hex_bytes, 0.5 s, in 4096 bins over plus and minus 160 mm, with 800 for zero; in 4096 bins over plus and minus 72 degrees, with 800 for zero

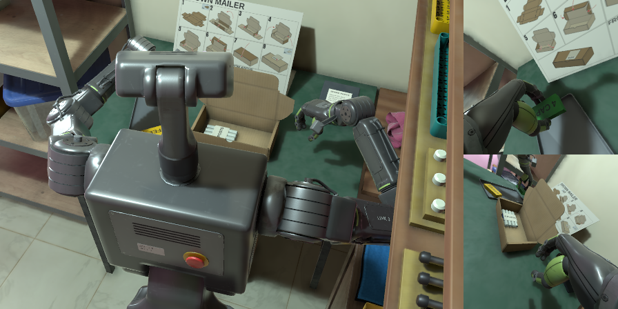R 230 922 911, -10 99 12, -52 -16 84, 28, tips 15 25 124, 23 68 125, 7 68 126, -10 40 66, -22 39 59. L -227 976 1187, -1 100 -1, 0 -1 -100, 36, tips 15 -19 124, 23 -70 125, 6 -70 125, -10 -41 57, -22 -42 51. Base. Camera 1889, 1 75 66, 100 -2 0

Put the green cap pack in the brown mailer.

8087FC7FA800800800B498008008008008008008008008008008008008008008009A0D6C6B180180B8F4C8C8008008008008008008008008008057EE7EF800800800800800800
